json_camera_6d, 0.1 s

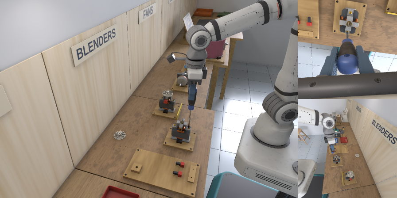R 165 -18 837, 0 84 55, 9 -54 83, 31. Camera 695, 0 -84 -55
{"arm": {"position": [0.165, -0.018, 0.837], "rotation": [-0.996, -0.048, 0.075, 0.090, -0.544, 0.834], "gripper": 0.031}}

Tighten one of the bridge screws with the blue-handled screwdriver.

{"arm": {"position": [0.165, -0.015, 0.836], "rotation": [-0.936, 0.192, -0.295, -0.352, -0.513, 0.783], "gripper": 0.022}}
